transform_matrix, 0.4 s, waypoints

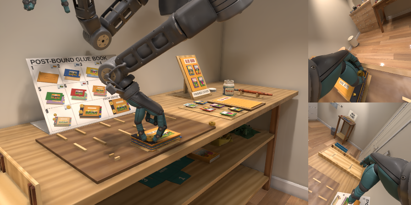R 506 -214 432, 0 0 -100, 100 0 0, 96, tips 15 -12 123, 21 106 124, 4 106 125, -13 107 122. L 383 108 51, 0 -1 -100, 70 -72 1, 17, tips 17 -31 124, 24 -62 125, 6 -64 125, -10 -43 56. Base. Camera 883 596 333, -71 -67 -24, -69 73 0
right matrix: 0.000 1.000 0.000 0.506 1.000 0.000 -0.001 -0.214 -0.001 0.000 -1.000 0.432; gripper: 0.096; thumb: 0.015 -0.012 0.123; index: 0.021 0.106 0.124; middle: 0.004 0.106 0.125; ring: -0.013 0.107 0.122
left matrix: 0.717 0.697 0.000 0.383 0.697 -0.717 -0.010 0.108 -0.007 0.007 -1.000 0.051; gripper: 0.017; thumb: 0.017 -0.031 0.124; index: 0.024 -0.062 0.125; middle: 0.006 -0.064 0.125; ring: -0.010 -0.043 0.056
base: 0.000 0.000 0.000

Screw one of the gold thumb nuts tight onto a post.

right matrix: -0.001 1.000 0.000 0.506 1.000 0.001 0.000 -0.214 0.000 0.000 -1.000 0.432
left matrix: 0.829 0.559 -0.003 0.383 0.559 -0.829 -0.003 0.106 -0.004 0.001 -1.000 0.051; gripper: 0.002; thumb: 0.015 -0.042 0.121; index: 0.023 -0.057 0.123; middle: 0.006 -0.057 0.123; ring: -0.010 -0.043 0.055
